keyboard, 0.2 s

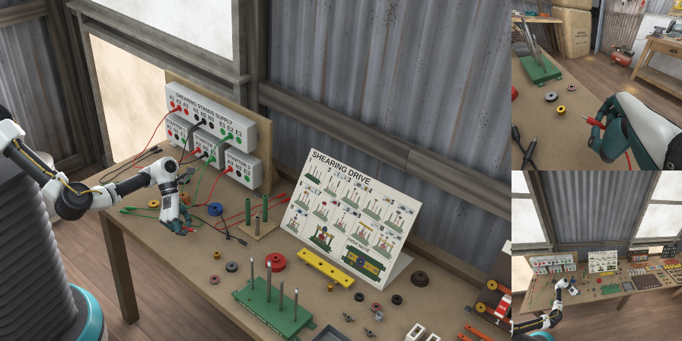R -225 1208 1303, 47 87 -12, -26 0 -97, 2, tips 18 34 106, 19 58 108, 7 45 62, -10 43 56, -22 42 51. Base. Camera 1271, 0 59 81, 100 0 0

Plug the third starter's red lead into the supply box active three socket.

> d2 r15 w22 q8 x2
